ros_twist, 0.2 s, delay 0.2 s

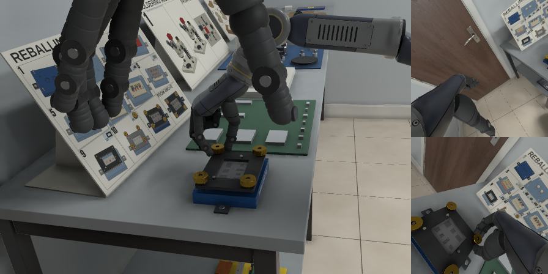R 486 -156 49, 0 0 -100, 95 33 0, 19, tips 10 27 124, 24 61 125, 6 60 125, -9 40 65, -21 39 59. L 362 289 303, 0 0 -100, -100 0 0, 96, tips 15 12 123, 21 -106 124, 4 -106 125, -13 -107 122, -28 -104 102. Base. Camera 272 521 390, 30 -86 -41, -95 -29 -9

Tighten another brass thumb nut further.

right_twist: {linear: {x: 0.000, y: 0.000, z: 0.000}, angular: {x: 0.00, y: 0.00, z: 0.00}}
right_gripper: {position: 0.000}
right_thumb: {thumb_x: -0.003, thumb_y: 0.006, thumb_z: 0.002}
right_index: {index_x: 0.000, index_y: -0.013, index_z: -0.001}
right_middle: {middle_x: 0.000, middle_y: -0.012, middle_z: -0.001}
right_ring: {ring_x: 0.000, ring_y: 0.000, ring_z: -0.013}
right_little: {little_x: -0.003, little_y: 0.001, little_z: -0.008}
left_twist: {linear: {x: 0.002, y: -0.001, z: 0.000}, angular: {x: 0.00, y: 0.00, z: 0.00}}
left_gripper: {position: 0.096}
left_thumb: {thumb_x: 0.000, thumb_y: 0.000, thumb_z: 0.000}
left_index: {index_x: 0.000, index_y: 0.000, index_z: 0.000}
left_middle: {middle_x: 0.000, middle_y: 0.000, middle_z: 0.000}
left_ring: {ring_x: 0.000, ring_y: 0.000, ring_z: 0.000}
left_little: {little_x: 0.000, little_y: 0.000, little_z: 0.000}
cmd_vel: {linear: {x: 0.000, y: 0.000}, angular: {z: 0.00}}
